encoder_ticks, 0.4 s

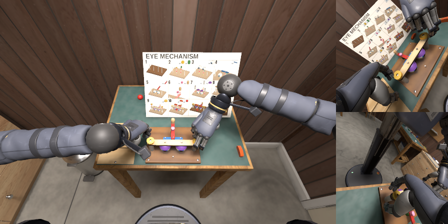R joints 67 45 -81 103 110 -83 -86, 389 -137 955, -1 0 -100, -76 65 0, 39, tips 17 21 124, 24 74 125, 7 77 125, -10 40 66, -22 39 59. L joints 56 50 -83 139 28 -77 64, 384 99 957, 0 1 -100, -91 42 0, 39, tips 12 -20 124, 23 -75 125, 6 -74 125, -10 -40 66, -22 -39 59. Torso joints 768. Base. Head 0 52. Camera 123 1 1473, 62 0 -79, 0 -100 0
2809,2556,1128,3219,3297,1105,1072,39,17,21,124,24,74,125,7,77,125,-10,40,66,-22,39,59,2681,2612,1109,3625,2369,1175,2780,39,12,-20,124,23,-75,125,6,-74,125,-10,-40,66,-22,-39,59,768,0,0,2048,2049,2640

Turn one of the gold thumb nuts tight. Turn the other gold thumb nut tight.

2817,2487,1132,3168,3287,1105,1091,40,15,19,124,24,74,125,7,74,125,-10,40,65,-21,39,59,2675,2519,1094,3623,2341,1100,2821,39,15,-19,124,24,-72,125,6,-75,125,-10,-40,65,-22,-39,59,768,0,0,2048,2048,2639
